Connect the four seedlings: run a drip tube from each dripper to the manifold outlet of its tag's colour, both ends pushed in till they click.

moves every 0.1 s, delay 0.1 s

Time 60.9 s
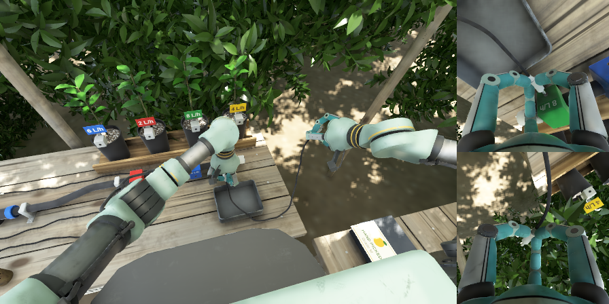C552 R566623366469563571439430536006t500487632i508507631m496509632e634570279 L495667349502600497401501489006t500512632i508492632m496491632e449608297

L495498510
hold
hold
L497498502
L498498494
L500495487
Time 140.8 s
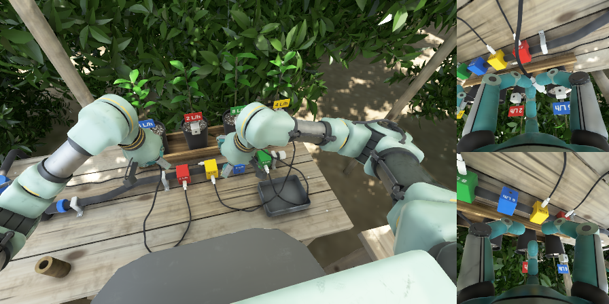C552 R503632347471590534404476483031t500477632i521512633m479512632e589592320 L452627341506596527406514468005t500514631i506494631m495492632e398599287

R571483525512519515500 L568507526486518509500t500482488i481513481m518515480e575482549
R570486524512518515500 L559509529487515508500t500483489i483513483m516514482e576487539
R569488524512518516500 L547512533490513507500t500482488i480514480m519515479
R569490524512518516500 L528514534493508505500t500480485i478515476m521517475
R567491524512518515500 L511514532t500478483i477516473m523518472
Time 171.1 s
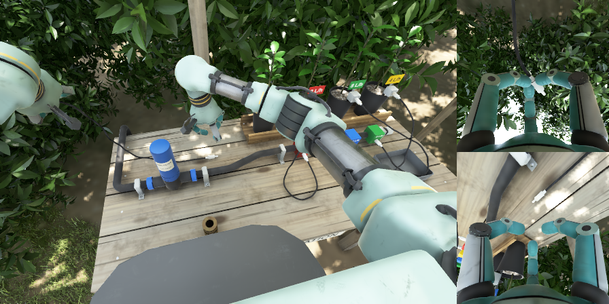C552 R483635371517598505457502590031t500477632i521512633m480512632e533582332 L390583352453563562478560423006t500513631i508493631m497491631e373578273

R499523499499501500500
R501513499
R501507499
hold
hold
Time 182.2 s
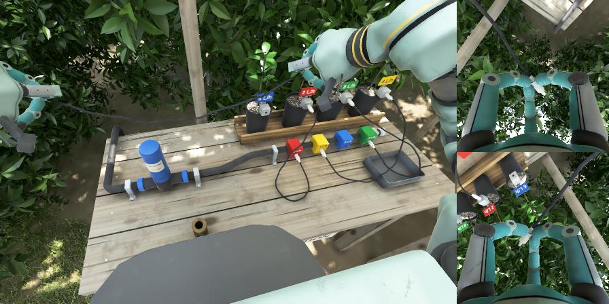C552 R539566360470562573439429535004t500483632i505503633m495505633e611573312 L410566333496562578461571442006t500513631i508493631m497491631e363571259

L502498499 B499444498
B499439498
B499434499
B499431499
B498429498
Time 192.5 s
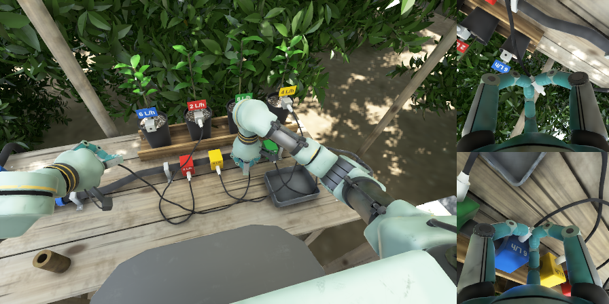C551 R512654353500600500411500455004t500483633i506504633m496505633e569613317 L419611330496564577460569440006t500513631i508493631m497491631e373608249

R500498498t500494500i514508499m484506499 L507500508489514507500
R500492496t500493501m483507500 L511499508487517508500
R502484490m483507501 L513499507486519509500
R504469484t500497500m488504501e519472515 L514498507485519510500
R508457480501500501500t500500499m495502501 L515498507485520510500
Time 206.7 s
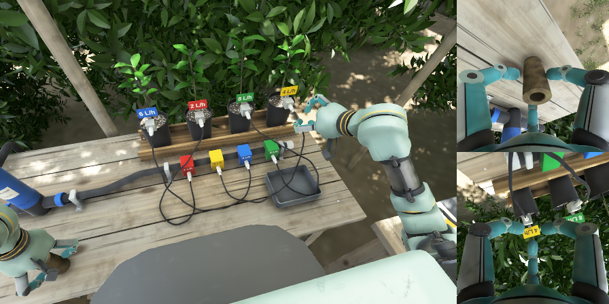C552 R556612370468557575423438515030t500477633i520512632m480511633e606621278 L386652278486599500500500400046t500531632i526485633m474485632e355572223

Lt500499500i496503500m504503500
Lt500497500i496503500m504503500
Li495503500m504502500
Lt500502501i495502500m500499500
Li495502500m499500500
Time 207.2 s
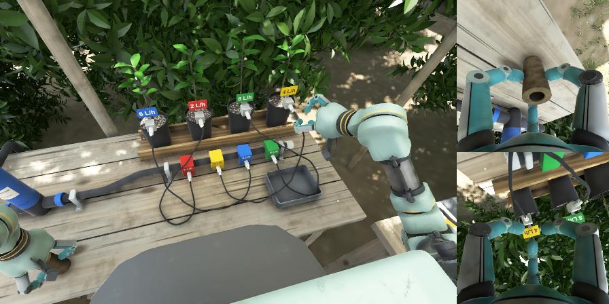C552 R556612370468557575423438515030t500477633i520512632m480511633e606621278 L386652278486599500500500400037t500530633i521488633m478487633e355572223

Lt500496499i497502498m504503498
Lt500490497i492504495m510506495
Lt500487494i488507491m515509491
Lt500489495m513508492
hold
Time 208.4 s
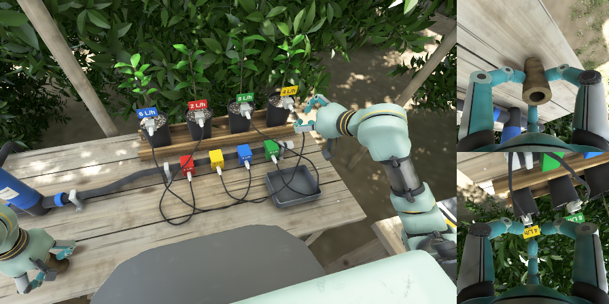C552 R556612370468557575423438515030t500477633i520512632m480511633e606621278 L386649277486599500500500400033t500528633i519489632m479487632e354570223

L526465507500509501500t500490495m513507493
L540474510500514500500t500489494i486508490m515508491
L552485513500518500500
L557493515500520500500m514509492
L560497515500521500500
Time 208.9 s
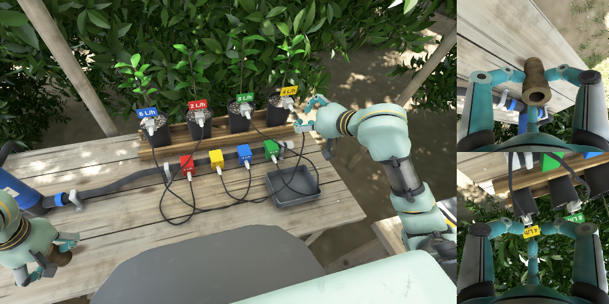C552 R556612370468557575423438515030t500477633i520512632m480511633e606621278 L398639281486599502485500401033t500528632i519489632m479487632e356573235

L560498515500521500500
L560498515500521500500
L560498515500521500500
L560499515500521500500
L560499515500521500500
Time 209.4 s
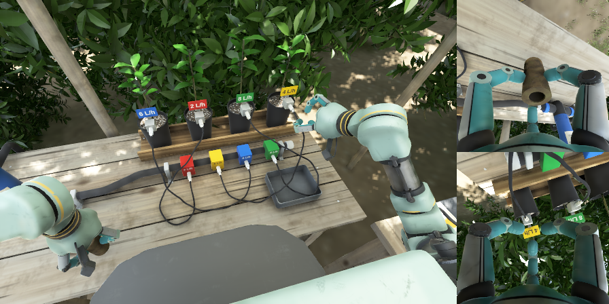C552 R556612369468557575423438515030t500477633i520512632m480511633e606621278 L418639287487599505461500408033t500528632i519489632m479487632e362579254

L560499515500521500500
L560498515500520499500
L560498514500521499500e549509554
L559498514500521499500e552509549
L559498515500521500500e553509546
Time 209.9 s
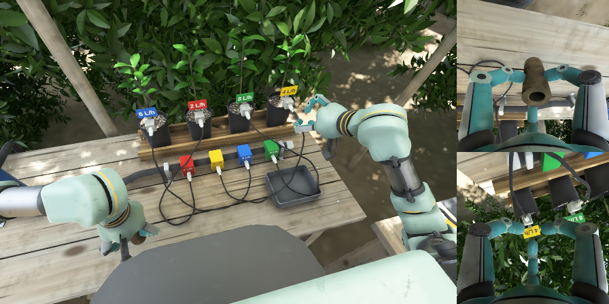C552 R556612369468557575423438515030t500477633i520512632m480511633e606621278 L441639293489599508438500422033t500528632i519489632m479487632e378582278

L559498515500521500500e555508542
L559499515501520500500e555508537
L558499515501520499500e554508531
L556499513501520499500e552508526
L553499512500519499500e549510521
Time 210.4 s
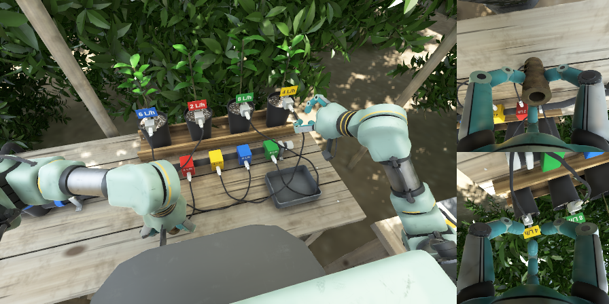C552 R556613369468557575423438515030t500477633i520512632m480511633e606621278 L463639299491599511419500442033t500528632i519489632m479487632e399585295

L548501512500517500500e545512516
L543504511500515500500e540516510
L534511510500512500500
L525518508500510499500
L515522505i486507490m514508492
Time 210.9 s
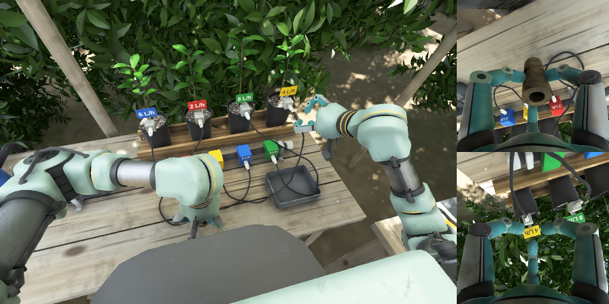C552 R556613369468557575423438515030t500477633i520512632m480511633e605621278 L483641305494599512407499462033t500528632i519489632m479487632e417592301

L507523503
L502521502
L499518501
L499513501501500500500
L499509500
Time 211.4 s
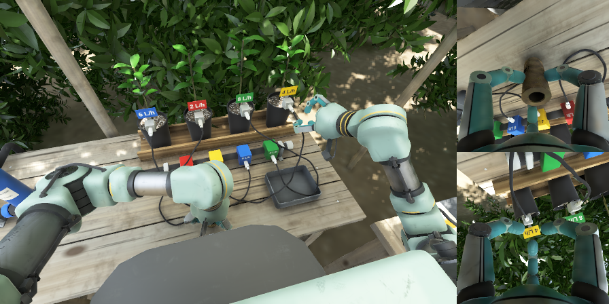C552 R556613369468557575423438515030t500477633i520512632m480511633e605621278 L486650306496599513406500466033t500528632i518489632m479487632e419600297

hold
L499502499
hold
hold
hold
Lt500495498i492504496m508504497
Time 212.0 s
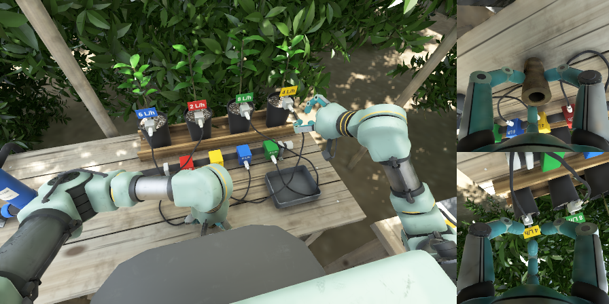C552 R556613369468557575423438515030t500477633i520512632m480511633e605621278 L485652307495599513406500466033t500527632i518489632m479487632e419601296

Lt500500501i499500500m501500500
Lt500502500i501499500m499500500
Lt500503500i503499500m498499500
Lt500504499i503498499m498499499
Lt500505502i510495502m494496502
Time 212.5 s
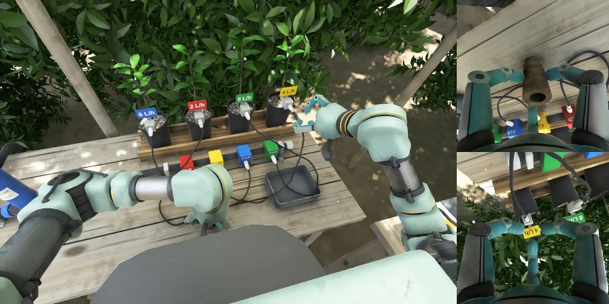C552 R556613369468557575423438515030t500477633i520512632m480511633e605621278 L485652307495599513406500466039t500531632i521487632m476485632e419602296

Lt500505504i510494505m492496505
Li508496505
hold
Lt500500501m499500501
hold
hold
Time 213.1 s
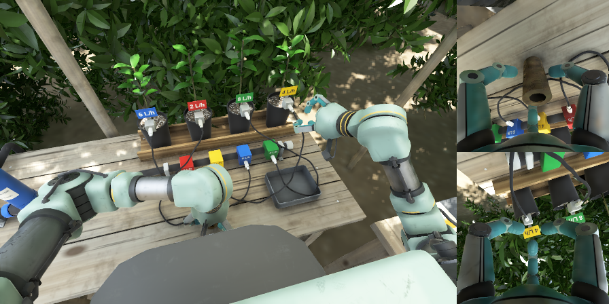C552 R556613369468557575423438515030t500477633i520512632m480511633e605621278 L485652307495599513406500466056t500536637i531482637m469482637e419602296

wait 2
L499493499
L499483499e501487508
L499467499e500472515
L497451499e499457521
L487443502503498499500e487449519
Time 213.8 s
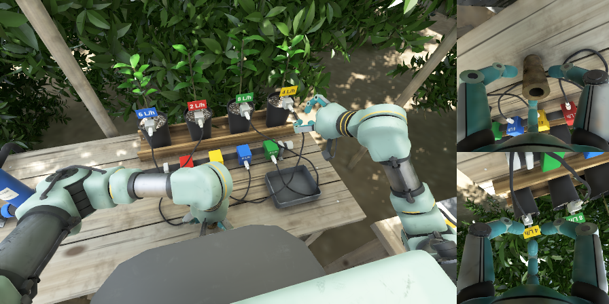C552 R556613369468557575423438515030t500477633i520512632m480511633e605621278 L485649307495599513406500466056t500536637i531482637m469482637e419598298

L470445505508495497500e469453508
L453453509512492496500e449464494
L440462512515490494500e436479478
L433468514517490494500e430490466
L430472515518489494500e429499456
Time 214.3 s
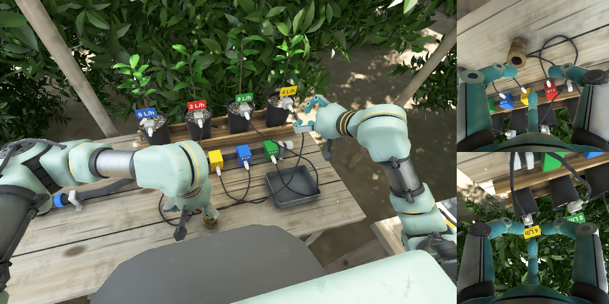C552 R556613369468557575423437515030t500477633i520512632m480511633e605621278 L472629310499597525409509460056t500536637i531482637m469482637e401582297

L430474515519489494500
L430474515519489494500
L430474516519489494500
L430475516518489494500
L429476517518488493500e451512425
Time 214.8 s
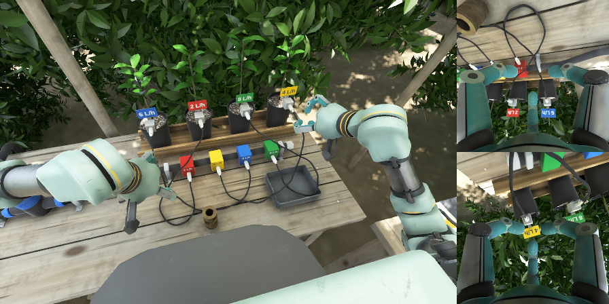C552 R556613369468557575423437515030t500477633i520512632m480511633e606621278 L446619317501588547417528451056t500536637i531482637m469482637e376583276

L429476516519488494500
L429476515519488494500
L429475515520489494500
L432476515519489494500
L436477514518490495500
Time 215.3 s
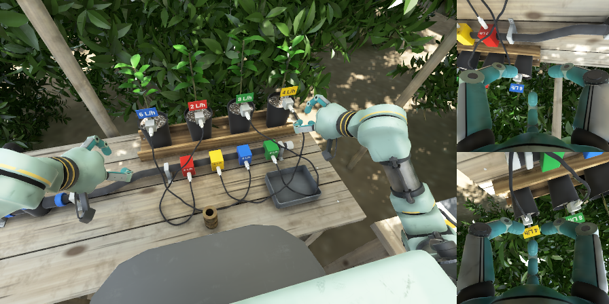C552 R556613369468557575423438515030t500477633i520512632m480511633e606621278 L420610325500574567428547448056t500536637i531482637m469482637e361584247

L444480513516491496500
L452483511514493496500
L463486509511494497500
L472490506508496497500
L482492503506497498500
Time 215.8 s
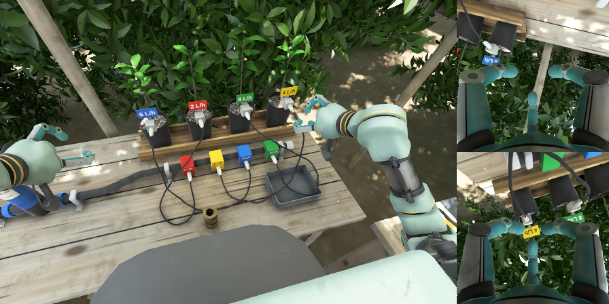C552 R556613370468557575423438515030t500477633i520512632m480511633e606621278 L400603330496560580437560451056t500536637i531482637m469482637e357579230

L490495501
L496497500
hold
hold
hold
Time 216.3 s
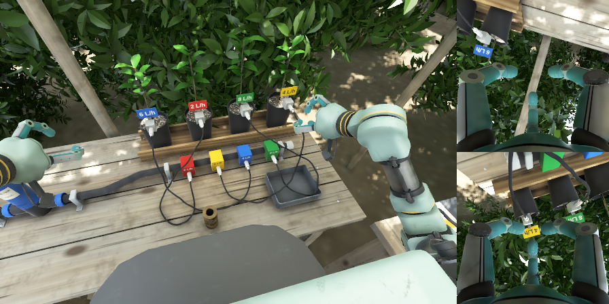C552 R556613370468557575423438515030t500477633i520512632m480511633e606621278 L396602331495557582438563452056t500536637i531482637m469482637e356578228

hold
hold
hold
hold
hold
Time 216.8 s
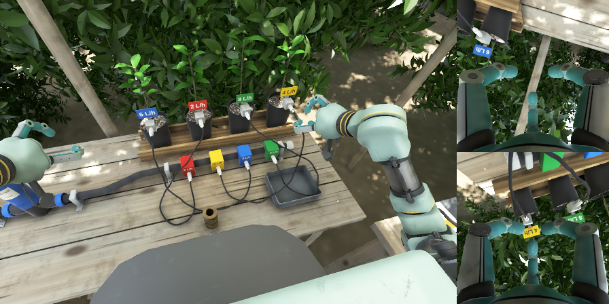C552 R556613369468557575423438515030t500477633i520512632m480511633e606621278 L396602331495557582438563452056t500536637i531482637m469482637e356578228

hold
hold
hold
hold
hold
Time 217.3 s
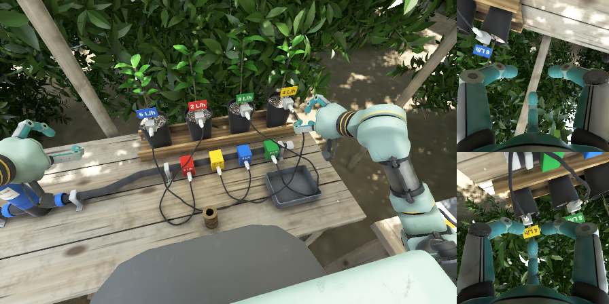C552 R556613369468557575423438515030t500477633i520512632m480511633e606621278 L396602331495557582438563452056t500536637i531482637m469482637e356578228

done
